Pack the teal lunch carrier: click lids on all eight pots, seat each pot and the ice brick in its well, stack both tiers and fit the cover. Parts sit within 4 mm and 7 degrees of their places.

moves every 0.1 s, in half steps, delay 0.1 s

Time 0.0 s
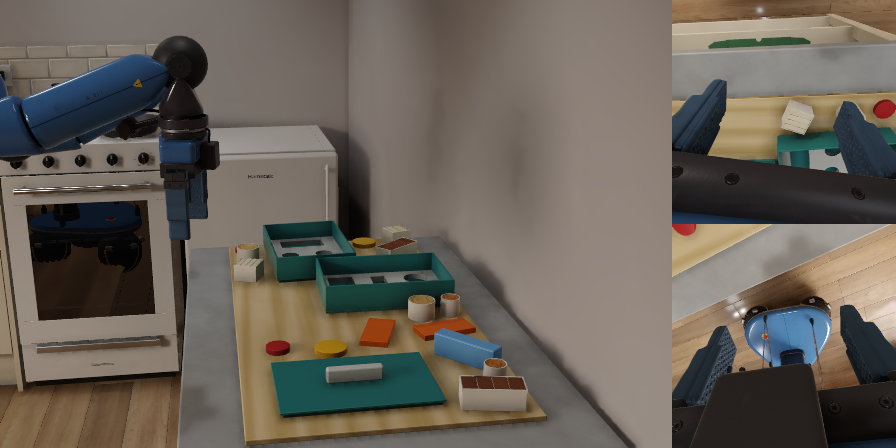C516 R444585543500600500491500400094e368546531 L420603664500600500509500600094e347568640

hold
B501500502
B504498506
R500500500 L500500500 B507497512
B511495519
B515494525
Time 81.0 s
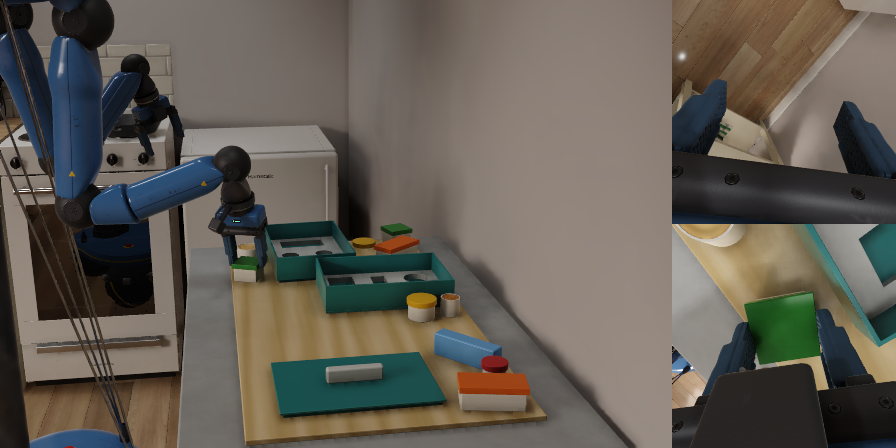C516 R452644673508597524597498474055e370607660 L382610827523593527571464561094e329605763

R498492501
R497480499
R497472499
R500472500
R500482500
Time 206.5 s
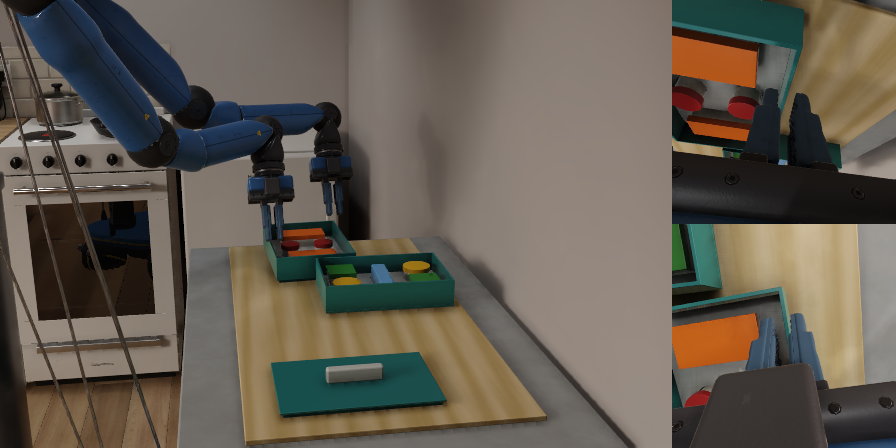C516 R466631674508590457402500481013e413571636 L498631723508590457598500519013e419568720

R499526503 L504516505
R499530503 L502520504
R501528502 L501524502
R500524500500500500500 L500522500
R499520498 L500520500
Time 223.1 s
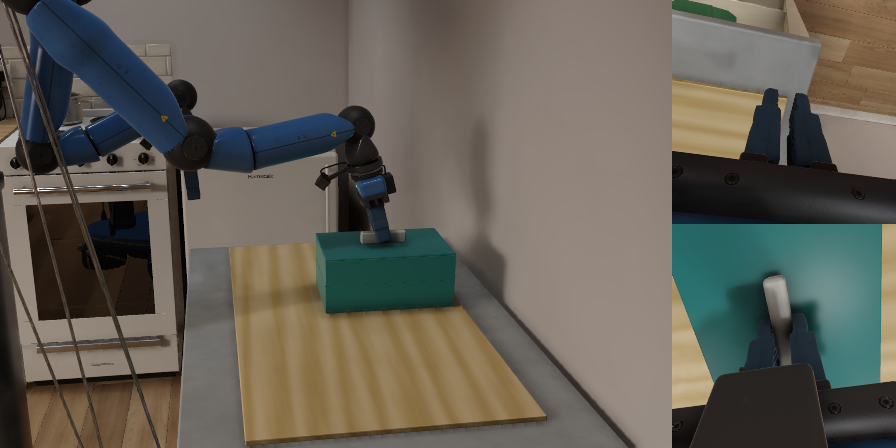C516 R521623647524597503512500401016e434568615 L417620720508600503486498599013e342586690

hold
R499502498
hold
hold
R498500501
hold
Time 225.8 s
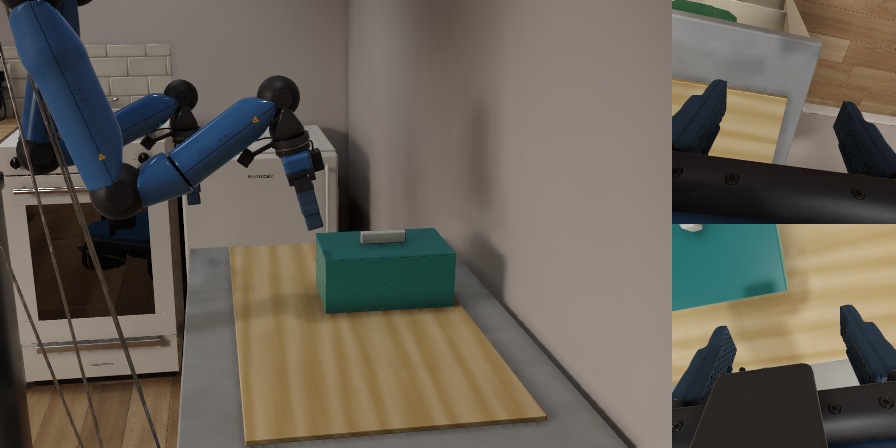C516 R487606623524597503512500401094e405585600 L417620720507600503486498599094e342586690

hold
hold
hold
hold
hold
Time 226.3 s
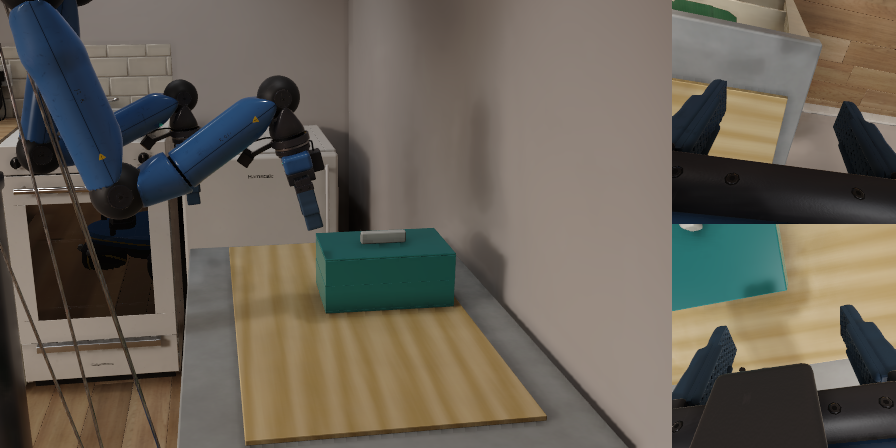C516 R487606623524597503512500401094e405585600 L417620720507600503486498599094e342586690

done
